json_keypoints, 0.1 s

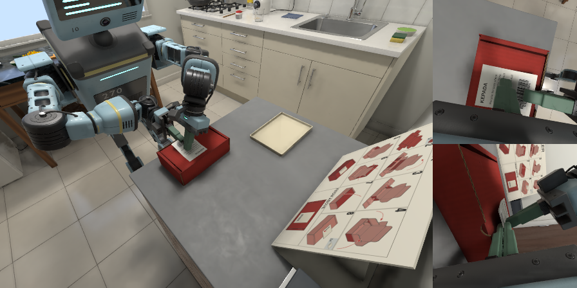R 610 -6 78, 98 2 -21, 21 0 98, 0. L 658 -12 83, 0 -35 -94, -100 -1 1, 0. Base. Camera 1073 -234 532, -55 46 -70, 68 73 -5
{"right": {"points": [492.8, -8.3, 103.1, 608.0, -5.8, 68.1, 612.2, -5.7, 87.8]}, "left": {"points": [658.5, 29.4, 196.0, 648.3, -12.4, 83.5, 668.3, -12.1, 83.4]}, "base": [0.0, 0.0, 0.000]}

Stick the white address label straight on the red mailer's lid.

{"right": {"points": [493.3, -8.9, 103.5, 608.5, -6.0, 68.7, 612.7, -5.9, 88.2]}, "left": {"points": [658.6, 30.9, 182.0, 648.4, -11.0, 69.5, 668.6, -10.7, 69.4]}}
